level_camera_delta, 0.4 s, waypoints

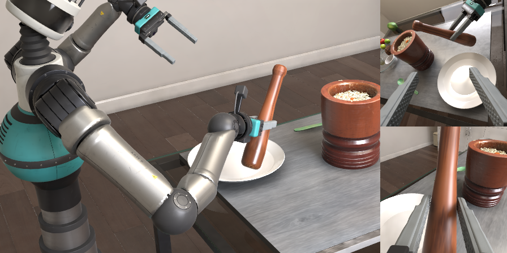R 135 696 1453, 47 35 81, 85 6 -52, 41. L -62 548 1631, 71 54 -44, -68 38 -63, 80. Camera 878, -3 43 90, 100 7 0

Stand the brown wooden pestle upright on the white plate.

R465495555537476477460 L500500500
